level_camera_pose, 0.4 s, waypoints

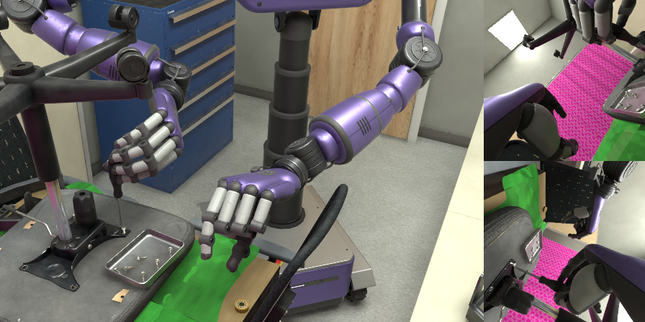R -278 680 1078, -71 27 -65, 67 -4 -75, 26, tips 27 56 218, 38 107 219, 7 108 219, -21 102 213, -48 106 191. L -25 759 866, -33 66 -68, 53 72 44, 45, tips 27 -33 218, 27 -131 220, 11 -76 130, -17 -70 116, -37 -68 104. Camera 1605, 1 52 86, 100 -2 0
R430670520429527435567496425026t500500500i500500500m500500500r500500500l500500500 L494690467467566432553572544045t500500500i500500500m500500500r500500500l500500500

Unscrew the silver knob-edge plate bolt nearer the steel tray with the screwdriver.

R431670519415526453547495412011t504528491i499481494m500491497 Lr500499500
